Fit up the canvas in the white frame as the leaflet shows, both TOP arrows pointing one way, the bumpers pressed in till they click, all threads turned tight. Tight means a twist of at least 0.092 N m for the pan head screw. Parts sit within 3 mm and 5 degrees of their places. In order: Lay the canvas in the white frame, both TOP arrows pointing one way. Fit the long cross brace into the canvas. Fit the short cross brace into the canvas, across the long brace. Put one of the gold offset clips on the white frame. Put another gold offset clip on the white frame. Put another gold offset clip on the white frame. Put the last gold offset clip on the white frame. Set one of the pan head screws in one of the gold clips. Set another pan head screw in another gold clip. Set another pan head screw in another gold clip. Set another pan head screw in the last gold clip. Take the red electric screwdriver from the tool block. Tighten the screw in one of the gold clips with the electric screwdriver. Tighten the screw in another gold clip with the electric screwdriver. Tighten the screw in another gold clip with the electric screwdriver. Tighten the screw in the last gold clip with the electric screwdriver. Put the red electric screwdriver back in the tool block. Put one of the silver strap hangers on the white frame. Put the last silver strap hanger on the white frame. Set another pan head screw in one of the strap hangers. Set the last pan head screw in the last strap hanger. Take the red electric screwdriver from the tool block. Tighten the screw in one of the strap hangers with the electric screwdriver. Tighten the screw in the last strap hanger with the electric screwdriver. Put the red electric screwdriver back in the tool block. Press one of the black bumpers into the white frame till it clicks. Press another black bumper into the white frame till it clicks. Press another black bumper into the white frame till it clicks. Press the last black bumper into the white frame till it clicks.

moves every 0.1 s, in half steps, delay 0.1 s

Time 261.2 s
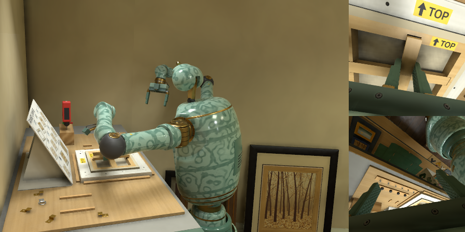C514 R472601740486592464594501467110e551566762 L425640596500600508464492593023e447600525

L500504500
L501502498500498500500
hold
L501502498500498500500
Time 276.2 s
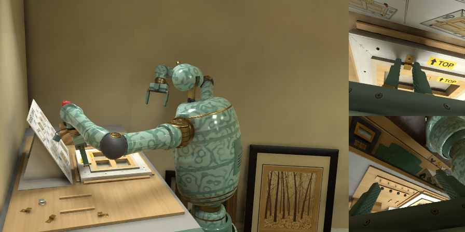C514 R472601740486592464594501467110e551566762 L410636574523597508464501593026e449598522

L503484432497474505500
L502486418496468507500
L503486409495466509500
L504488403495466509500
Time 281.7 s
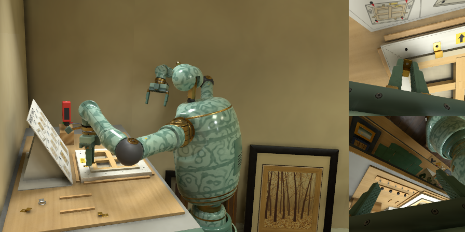C514 R472601740486592464594501467110e551566762 L418634565501600498515502599015e461599513

L515498636503562499500
L515498639502562501500
L514500641502562501500
L514500638501562498500
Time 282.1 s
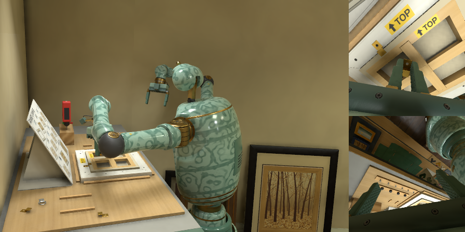C514 R472601740486592464594501467110e551566762 L422633597500600498561501579015e439599535

L514500634501564498500
L512500621502562501500
L511502604502554501500
L508508572503532499500
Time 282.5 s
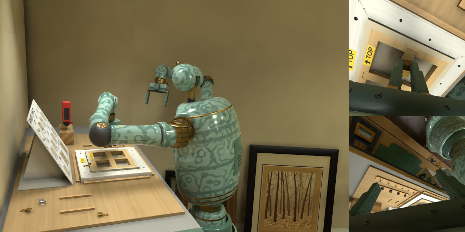C514 R472601740486592464594501467110e551566762 L424634624501600498589501545015e429596557

L506514545
L503512523
L500504507502502501500
hold
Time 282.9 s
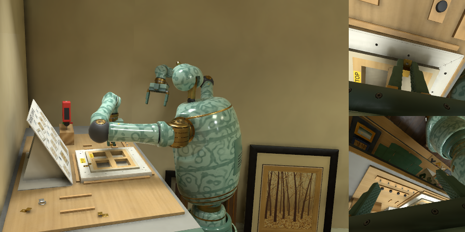C514 R472601740486592464594501467110e551566762 L425636632501600499593500536015e428597562

L500498500500500500500
hold
hold
L501512503
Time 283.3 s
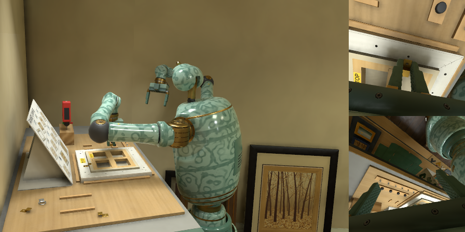C514 R472601740486592464594501467110e551566762 L425636632501600499593500536015e428597562

L500526507
L500528507
L500522504
L502514501
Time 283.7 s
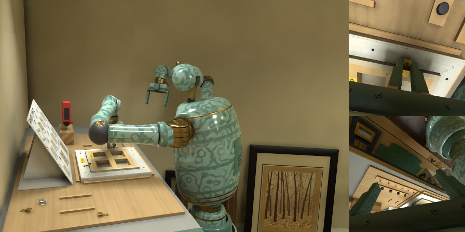C514 R472601740486592464594501467110e551566762 L425640633501600499593500536015e427600563

L501510498
hold
L500502500500500500510
L500502500500500500507
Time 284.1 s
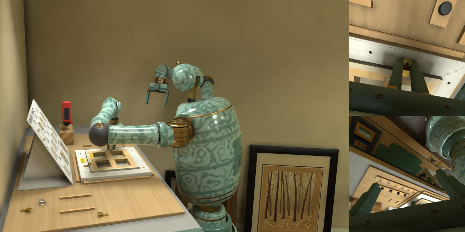C514 R472601740486592464594501467110e551566762 L425642633501600499593500536015e427601563

hold
hold
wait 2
L500488500
L501476498
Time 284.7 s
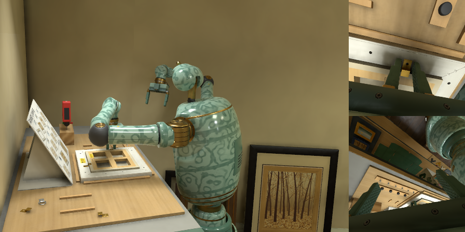C514 R472601740486592464594501467110e551566762 L425642633501600499593500536022e427601563

L500468484
L498470468500494500512e506490474
L496478451498472499500e509500461
L496486440497446498500
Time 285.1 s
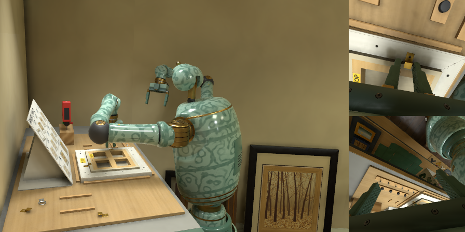C514 R472601740486592464594501467110e551566762 L424637630500600499593500537034e428598561

L494488424497426498500
L493486410498418496500
L492486400498416496500
L492486395496416495500
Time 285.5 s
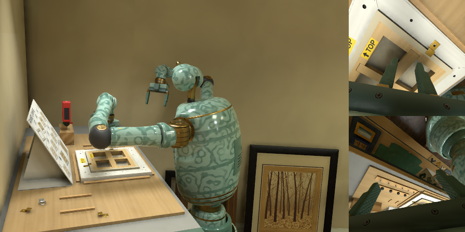C514 R472601740486592464594501467110e551567762 L423634612503600498559499581034e434600543

L491488393496414495500
L491486393499414495500
L491486393499414495500
L490486392499414495500
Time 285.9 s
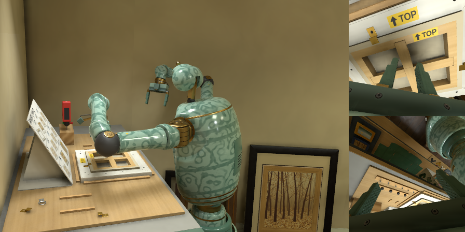C514 R472601740486592464594501467110e551567762 L421631590507600500500500600034e446600526

L490486394500416496500
L489486396500416496500
L489486396501414494500
L489486396503414495500
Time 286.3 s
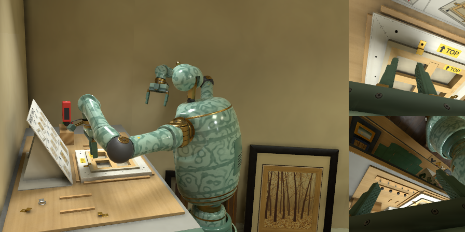C514 R472601740486592464594501467110e551567762 L418628571509599505448500585034e457600516

L486488394504414498500
L480492396504416498500
L475496397504416498500
L468500400503416499500
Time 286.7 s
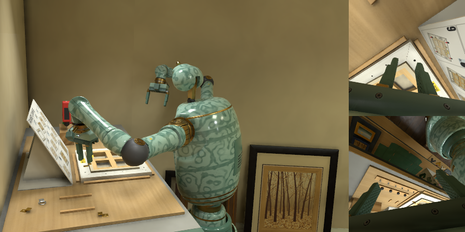C514 R472601740486592464594501467110e551567762 L415626546506599514405501531034e472598507

L462504403504414500500
L456510405504414500500
L449516405503416502500
L444518406502416504500
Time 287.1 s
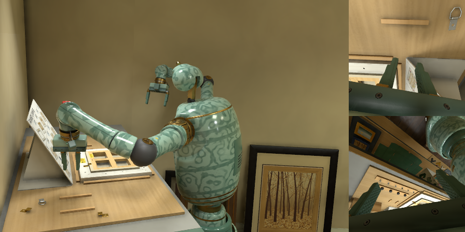C514 R472601740486592464594501467110e551567762 L408627528498599517403502477034e476597505

L441520407502414504500
L442520405502414504500
L446520410501416505500
L450518419500418504500
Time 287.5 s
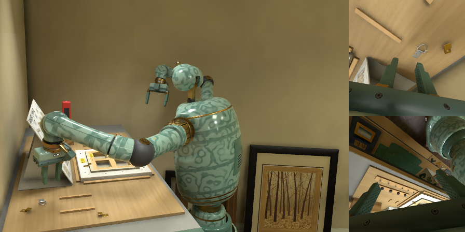C514 R472601740486592464594501467110e551567762 L395632506485598513441502420034e471598507

L456516432500426504500
L465514445500442504500
L474518457498466503500
L481520470
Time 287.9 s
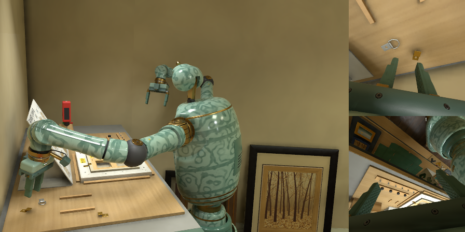C514 R472601740486592464594501467110e551567762 L387635493479598505482501402034e467599509

L489514487
hold
hold
L500498500
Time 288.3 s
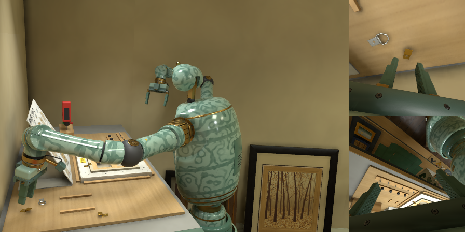C514 R472601740486592464594501467110e551567762 L385638489478597503487500401034e464600511

hold
L499502502
L496520502
L494540503500502500500
